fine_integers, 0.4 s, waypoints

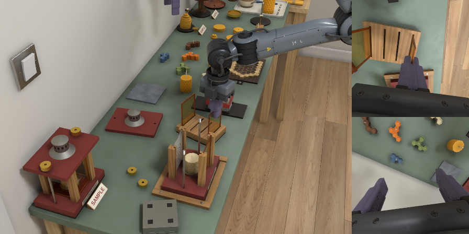R 218 -326 265, 0 0 -100, 0 100 0, 94. L 221 162 106, 0 0 -100, -60 80 0, 2. Base. Camera 639 1112 869, -23 -76 -60, -96 29 0
21798,-32552,26542,0,-31415,0,9400,22100,16214,10569,9830,-29795,13,202,0,0,0

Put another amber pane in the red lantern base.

21802,-32553,26550,-1,-31416,-1,9400,22392,16543,15191,10361,-29650,14,2,1,3,-4
